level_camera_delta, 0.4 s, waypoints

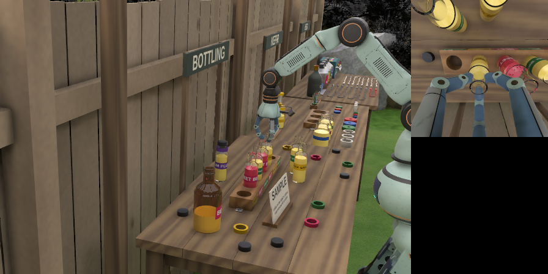R 280 585 1916, 0 100 0, -76 0 -65, 24, tips 0 -22 146, 17 9 146, -17 9 145. Base. Camera 743, 1 30 96, 100 -4 0

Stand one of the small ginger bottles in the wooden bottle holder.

R501502500500500500486t500521489i477483484m522485486 B500500500
